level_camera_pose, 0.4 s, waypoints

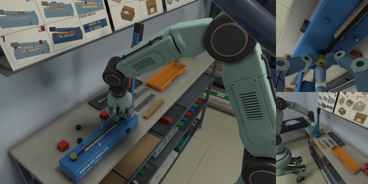R -58 559 649, 2 96 29, -83 -14 54, 12, tips 0 -15 145, 12 6 145, -12 4 144. Base. Camera 1489, 1 57 82, 100 -1 0
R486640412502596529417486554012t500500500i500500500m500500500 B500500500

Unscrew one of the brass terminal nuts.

R486640412482596522403486482000t500514493i484489489m515496493
